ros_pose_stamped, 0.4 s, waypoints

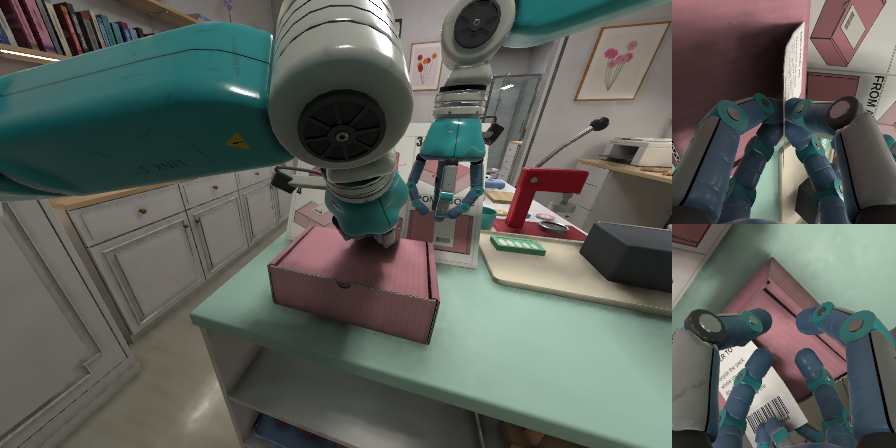R 475 -198 144, -1 0 -100, -91 41 1, 26, tips 0 -20 123, 20 0 123, 0 20 123, -20 0 123. L 444 -87 134, 65 -29 -70, 75 43 50, 2, tips 0 8 122, 7 0 122, 0 -7 122, -8 0 121. Base. Head -6 24. Camera 168 -9 265, 91 -9 -41, -10 -100 0
right_pose: {position: {x: 0.4752, y: -0.1978, z: 0.1444}, orientation: {x: 0.543, y: -0.840, z: -0.004, w: 0.003}}
right_gripper: {position: 0.0264}
right_thumb: {thumb_x: 0.0000, thumb_y: -0.0198, thumb_z: 0.1235}
right_index: {index_x: 0.0197, index_y: 0.0000, index_z: 0.1230}
right_middle: {middle_x: 0.0000, middle_y: 0.0201, middle_z: 0.1230}
right_ring: {ring_x: -0.0197, ring_y: 0.0000, ring_z: 0.1230}
left_pose: {position: {x: 0.4440, y: -0.0868, z: 0.1343}, orientation: {x: 0.528, y: 0.758, z: 0.069, w: 0.378}}
left_gripper: {position: 0.0020}
left_thumb: {thumb_x: 0.0000, thumb_y: 0.0080, thumb_z: 0.1217}
left_index: {index_x: 0.0065, index_y: 0.0000, index_z: 0.1219}
left_middle: {middle_x: 0.0000, middle_y: -0.0074, middle_z: 0.1215}
left_ring: {ring_x: -0.0084, ring_y: 0.0000, ring_z: 0.1209}
base: {forward: 0.0000, left: 0.0000, turn_left: 0.000}
head: {pan: -0.098, tilt: 0.421}

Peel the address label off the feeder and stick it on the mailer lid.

right_pose: {position: {x: 0.4753, y: -0.1979, z: 0.1443}, orientation: {x: 0.543, y: -0.840, z: -0.004, w: 0.003}}
right_gripper: {position: 0.0263}
right_middle: {middle_x: 0.0000, middle_y: 0.0200, middle_z: 0.1230}
right_ring: {ring_x: -0.0197, ring_y: 0.0000, ring_z: 0.1231}
left_pose: {position: {x: 0.4314, y: -0.0807, z: 0.1007}, orientation: {x: 0.528, y: 0.758, z: 0.068, w: 0.377}}
left_gripper: {position: 0.0000}
left_thumb: {thumb_x: 0.0010, thumb_y: 0.0049, thumb_z: 0.1206}
left_index: {index_x: -0.0024, index_y: -0.0010, index_z: 0.1170}
left_middle: {middle_x: 0.0000, middle_y: -0.0012, middle_z: 0.1184}
left_ring: {ring_x: -0.0052, ring_y: 0.0040, ring_z: 0.1195}
